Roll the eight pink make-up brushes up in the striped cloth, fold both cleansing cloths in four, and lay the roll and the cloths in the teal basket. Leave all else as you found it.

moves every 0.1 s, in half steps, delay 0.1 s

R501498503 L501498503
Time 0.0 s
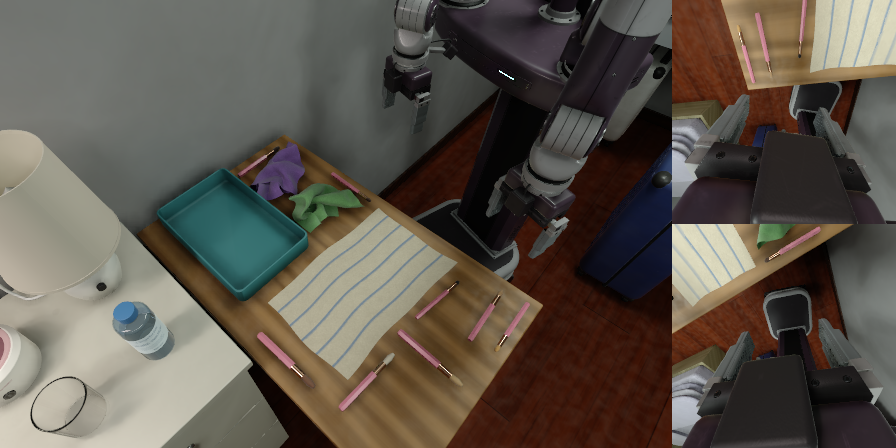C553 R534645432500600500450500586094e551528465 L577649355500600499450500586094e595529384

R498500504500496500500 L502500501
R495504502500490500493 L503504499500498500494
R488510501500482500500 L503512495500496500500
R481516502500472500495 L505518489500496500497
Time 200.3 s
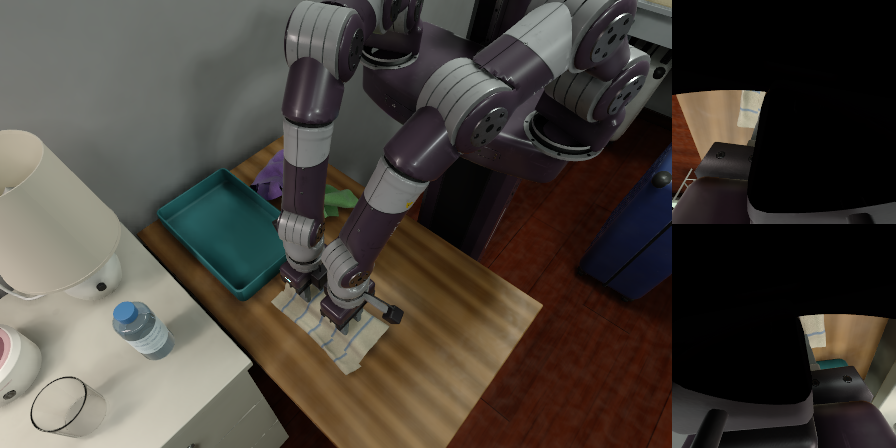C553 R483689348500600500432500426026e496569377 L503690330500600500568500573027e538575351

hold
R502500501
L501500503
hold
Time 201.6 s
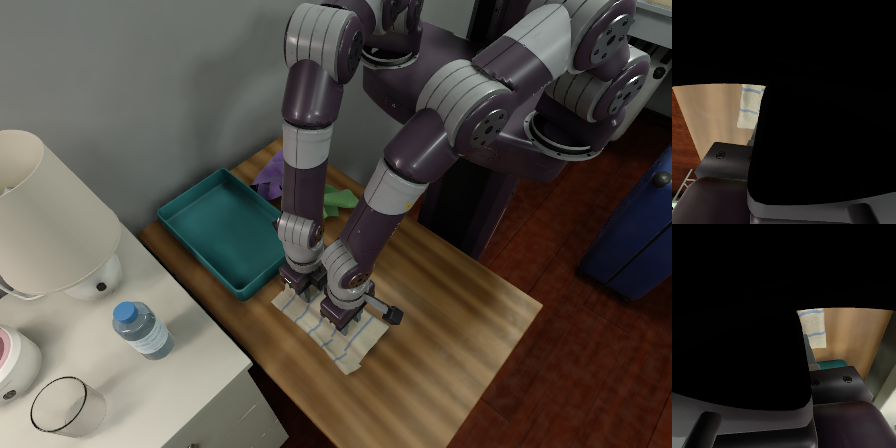C553 R483689348500600500432500426026e496570376 L503690330500600500568500573027e537576351

hold
R504498504 L503498504
R506500505 L506500505
R507500508 L507500508
R507500508 L509500509500500500497
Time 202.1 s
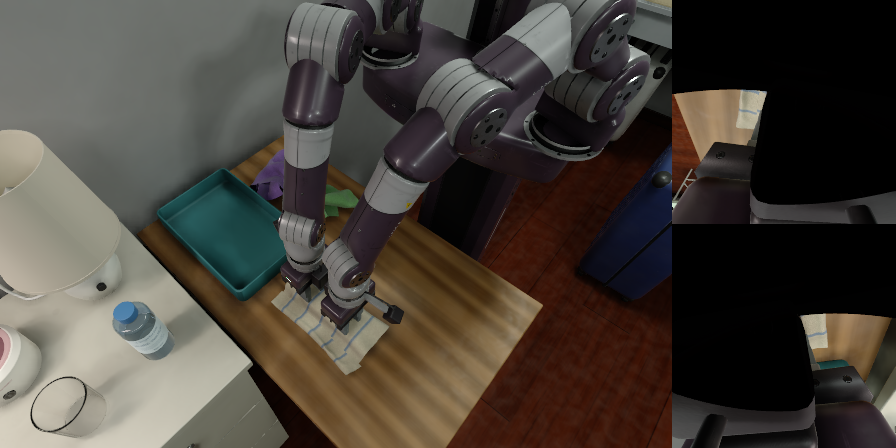C553 R484690348500600500432500426026e496569376 L503691331500600500568500573027e538575351

R507500508 L509500509
R507500508 L507500508
R507500508 L507500508
R507500508 L507500508
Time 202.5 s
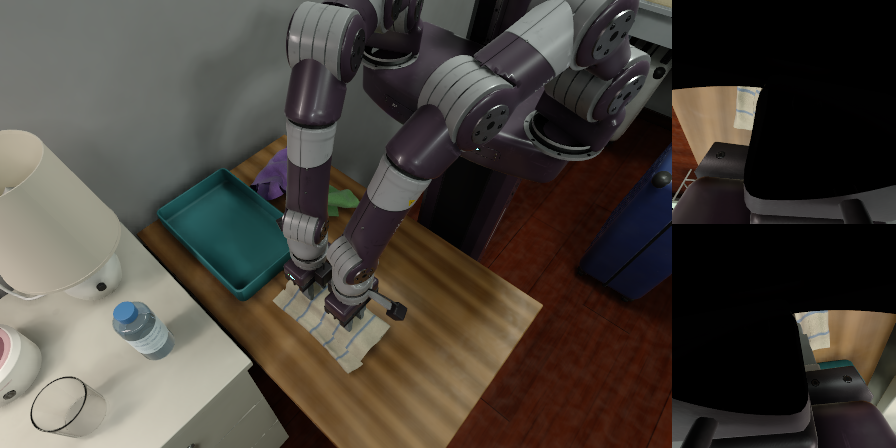C553 R485690350500600500432500426026e497569376 L505691332500600500568500573024e538575352

R509500509 L507500508
R509500509 L509500509500500500503
R507500508 L509500509
R507500508 L508500506
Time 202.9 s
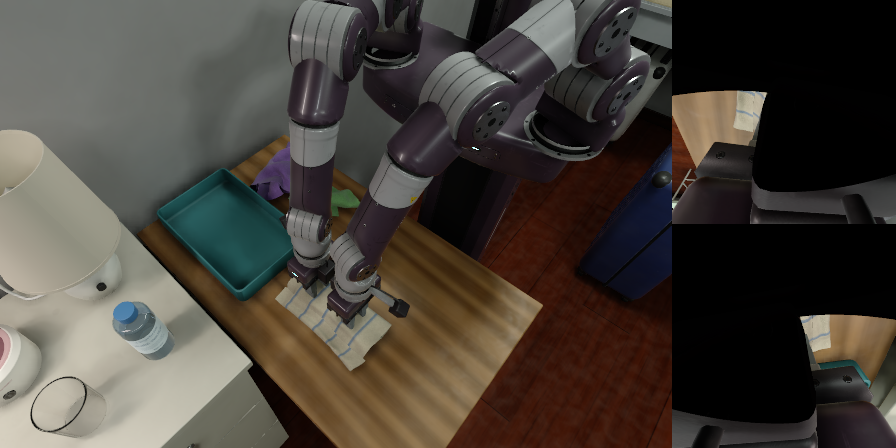C553 R487690351500600500432500426026e497569376 L506691334500600500568500573027e539574353

R507500508 L508500506500500500497
R507500508 L509500509
R507500508 L507500508
R509500509 L507500508
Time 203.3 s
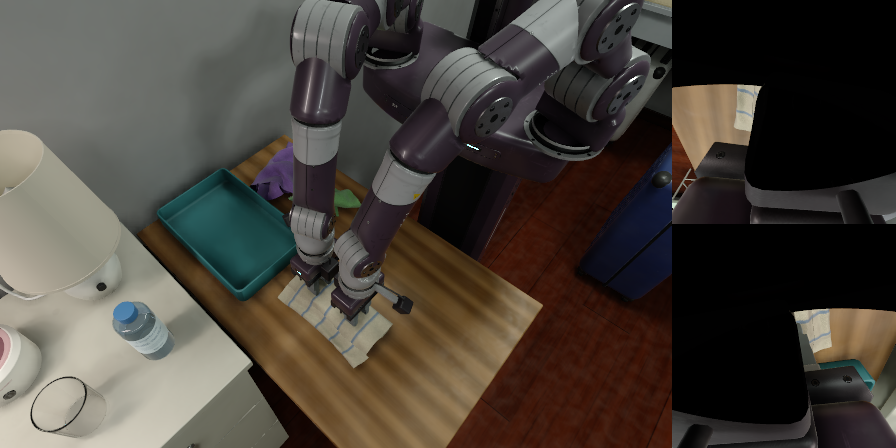C553 R488690353500600500432499426026e498568376 L508691335500600500568500573024e539573353

R507498508 L507500508
R507498508 L509500509
R506500510 L509498509501500498503
R507500508 L507498508
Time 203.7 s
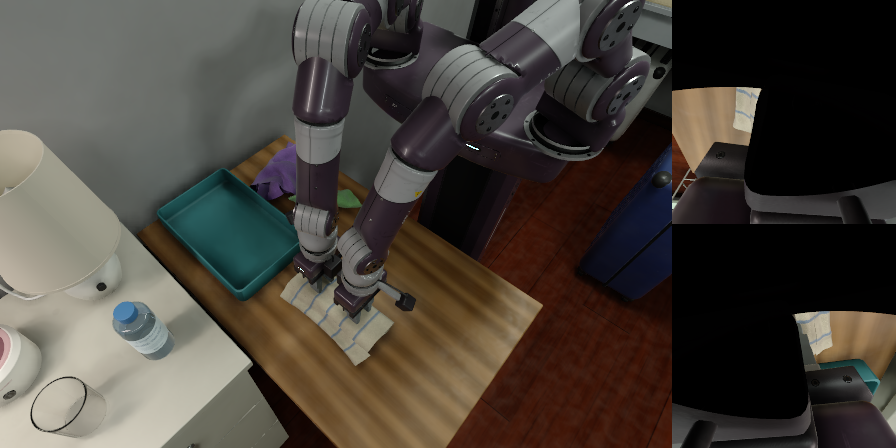C553 R489690354500600500432500426026e498568376 L509691337500600500568500573024e539573354

R506498505 L504498504500500500500
R503498504
hold
hold
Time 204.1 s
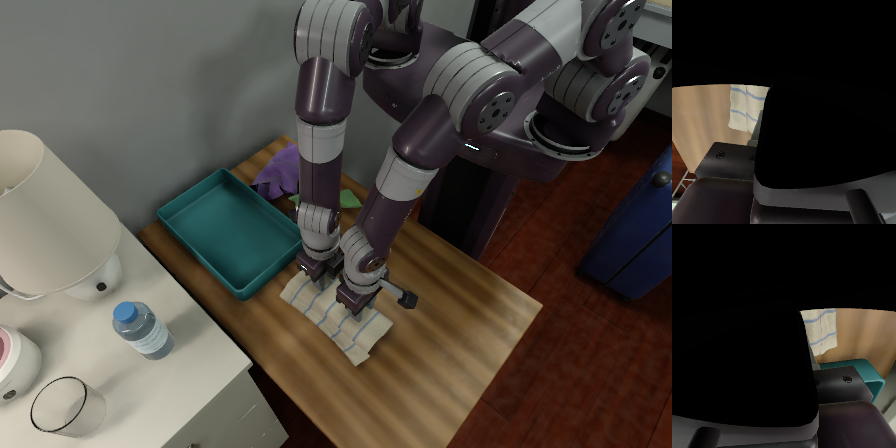C553 R490690355500600500432500426026e499567376 L510691337500600500568500573027e539572354

hold
hold
hold
L501500503
R502500501
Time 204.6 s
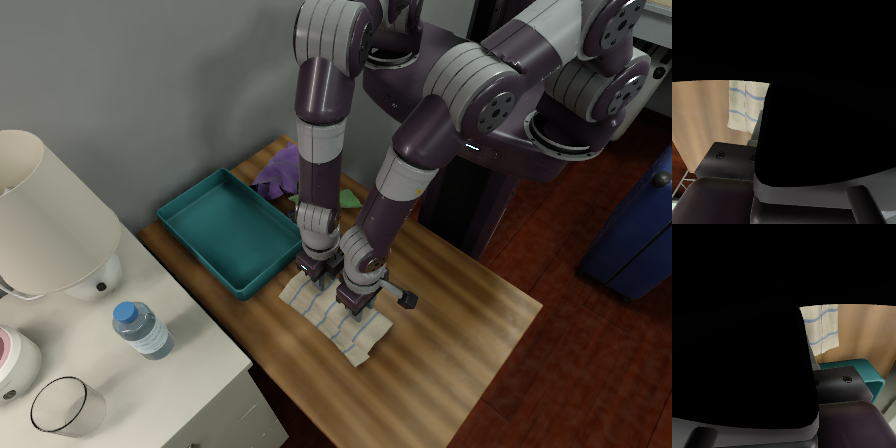C553 R490690355500600500432500426026e499567376 L510691337500600500568500573027e539573354

L501500503
R500502500 L502502501
hold
R501500503 L502500501500500500497
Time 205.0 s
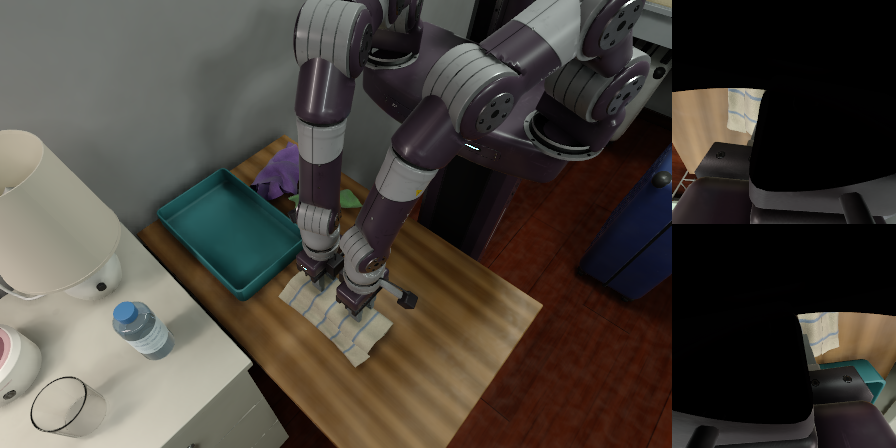C553 R490691355500600500432500426026e499568376 L510692337500600500568500573027e539573354

R504500504 L503500504500500500496
R507502508 L505500507
R507502508 L509500509500500500503
R509500509 L509500509
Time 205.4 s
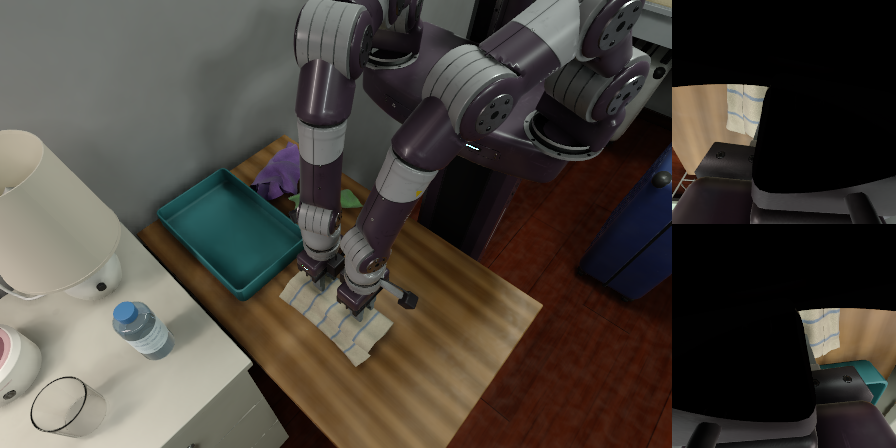C553 R491692356500600500432500426026e499568376 L510692338500600500568500573024e539573354

R508500511 L506502510
R508500511 L506502510
R509500509 L509500509
R509500509 L509500509
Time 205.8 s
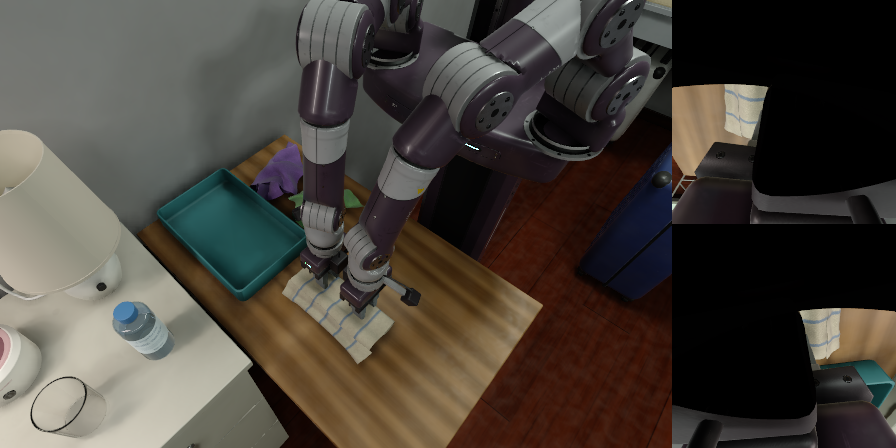C553 R492692357500600500432499426026e500568376 L512693340500600500568500573026e540573355

R509502509 L509500509
R508502511 L509500509
R508500511 L509500509
R509500509 L507502508
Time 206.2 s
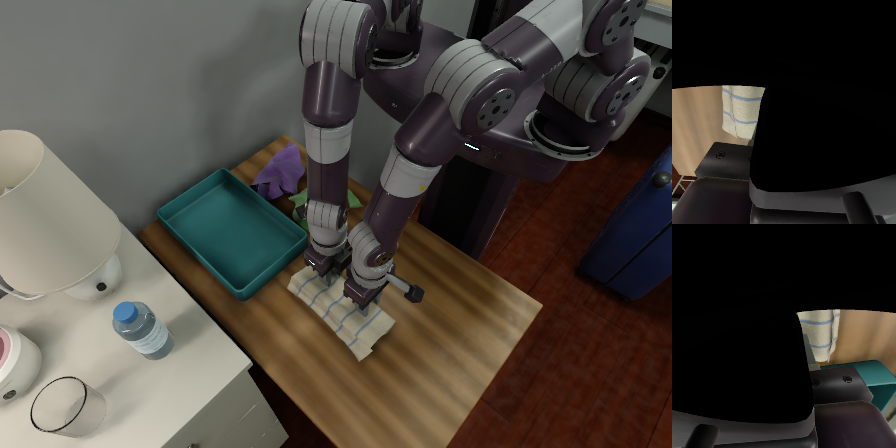C553 R494692359500600500432499426026e500568376 L513693342500600500568500573026e540572356

R507500508 L507502508
R506500510 L509502509
R508500511 L511500510500500500500
R509500509 L510500512
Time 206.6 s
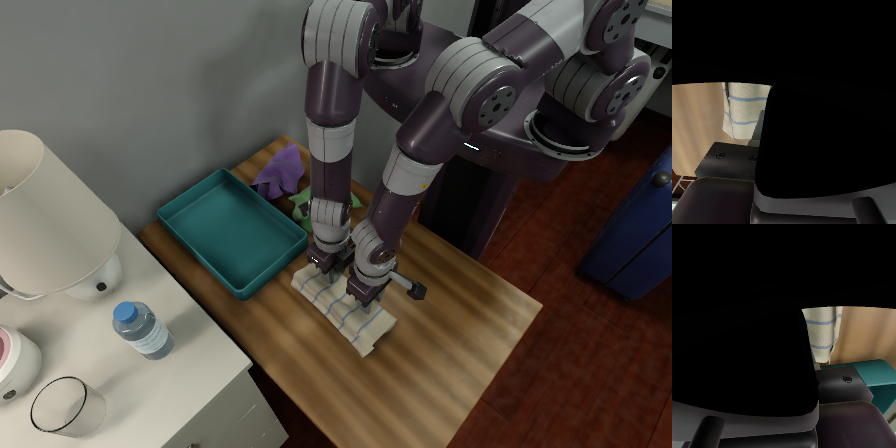C553 R495692361500600500432499426026e501567376 L515693343500600500568500573026e540572357

R509500509 L508502511
R509500509 L509500509
R507500508 L509500509
R507500508 L509500509
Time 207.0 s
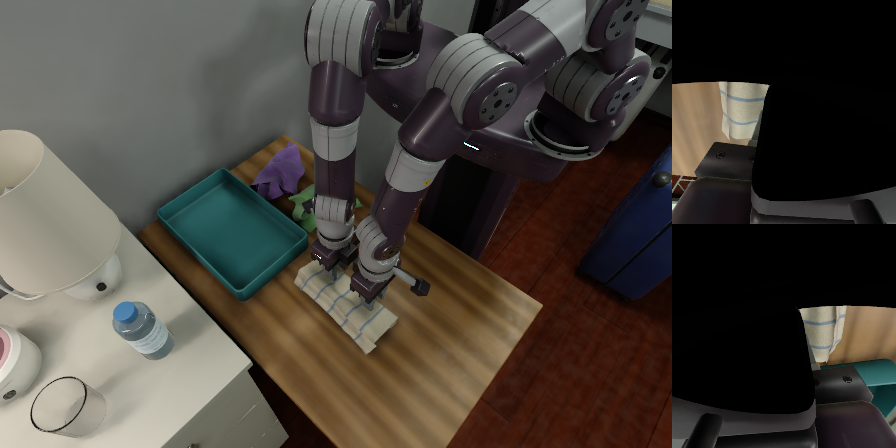C553 R497692362500600500432500426026e502567376 L516693345500600500568500573026e541571357

R508500511 L509500509
R508500511 L509500509
R508500511 L508500511
R509500509 L508500511
